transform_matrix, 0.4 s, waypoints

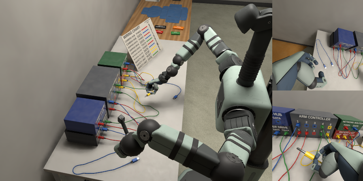R 493 -236 913, 15 60 -79, 90 -41 -15, 0, tips 13 30 91, 16 44 92, 6 37 53, -8 36 47. L 477 316 1152, -11 -84 -53, -64 -35 69, 15, tips 14 -20 90, 14 -58 92, 5 -36 63, -8 -34 55. Base. Camera 314 839 1867, 18 -74 -65, -97 -23 -1
right matrix: 0.411 0.900 0.146 0.493 0.687 -0.411 0.599 -0.236 0.599 -0.145 -0.788 0.913; gripper: 0.000; thumb: 0.013 0.030 0.091; index: 0.016 0.044 0.092; middle: 0.006 0.037 0.053; ring: -0.008 0.036 0.047
left matrix: 0.762 -0.638 -0.109 0.477 -0.410 -0.346 -0.844 0.316 0.501 0.688 -0.526 1.152; gripper: 0.015; thumb: 0.014 -0.020 0.090; index: 0.014 -0.058 0.092; middle: 0.005 -0.036 0.063; ring: -0.008 -0.034 0.055
base: 0.000 0.000 0.000

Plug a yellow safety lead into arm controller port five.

right matrix: 0.603 0.742 0.293 0.513 0.527 -0.647 0.551 -0.259 0.598 -0.178 -0.781 0.929; thumb: 0.015 0.038 0.087; index: 0.017 0.037 0.088; ring: -0.008 0.036 0.048
left matrix: 0.762 -0.638 -0.108 0.477 -0.410 -0.347 -0.844 0.316 0.501 0.687 -0.526 1.151; gripper: 0.014; ring: -0.009 -0.034 0.055
